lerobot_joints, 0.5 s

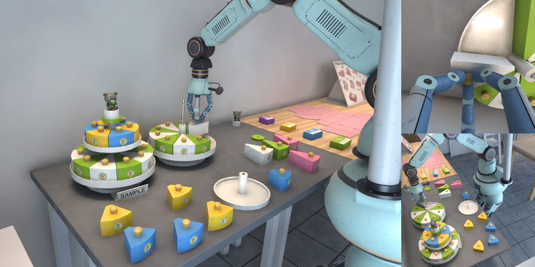R joints -8 40 80 -2 52 -59, 564 81 125, -1 0 -100, 37 93 -1, 12, tips 0 -14 146, 12 7 145, -12 7 146. Torso joints 273. Base. Camera -232 819 455, 68 -65 -34, -67 -74 5
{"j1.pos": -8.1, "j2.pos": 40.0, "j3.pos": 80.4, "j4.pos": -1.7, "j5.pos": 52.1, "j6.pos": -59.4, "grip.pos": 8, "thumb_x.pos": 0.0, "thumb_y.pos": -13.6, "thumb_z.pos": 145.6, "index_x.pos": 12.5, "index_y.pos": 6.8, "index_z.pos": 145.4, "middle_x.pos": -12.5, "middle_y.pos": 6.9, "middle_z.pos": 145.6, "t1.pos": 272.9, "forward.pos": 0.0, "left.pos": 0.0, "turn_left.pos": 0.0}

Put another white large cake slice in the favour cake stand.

{"j1.pos": -8.8, "j2.pos": 40.6, "j3.pos": 79.9, "j4.pos": -1.7, "j5.pos": 52.0, "j6.pos": -56.7, "grip.pos": 0, "thumb_x.pos": 0.0, "thumb_y.pos": -7.9, "thumb_z.pos": 142.8, "index_x.pos": 5.2, "index_y.pos": 3.0, "index_z.pos": 141.5, "middle_x.pos": -5.3, "middle_y.pos": 2.1, "middle_z.pos": 141.6, "t1.pos": 272.9, "forward.pos": -0.1, "left.pos": 0.2, "turn_left.pos": 0.0}
